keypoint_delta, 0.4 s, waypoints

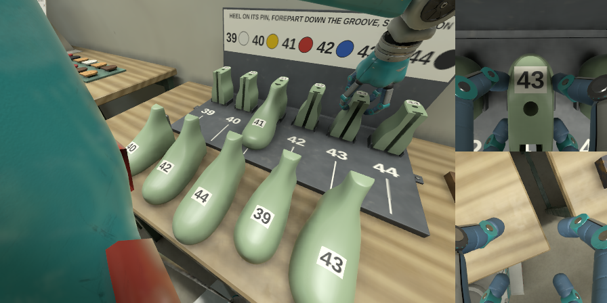R 443 87 -142, 25 95 19, -14 23 -96, 65, tips 0 -40 123, 39 0 123, 0 39 123, -39 0 123. L 337 195 396, 19 94 29, 95 -25 19, 51, tips 0 31 123, 32 0 123, 0 -33 123, -32 0 122. Base. Head 51 43. Camera 312, 0 68 73, 100 0 0

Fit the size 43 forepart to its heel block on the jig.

R500500501500500503499500493t500500500i500500500m500500500r500500500 L500500499515495507486504501t500508500i508500500m500492500r492500501 B501500500 E497500
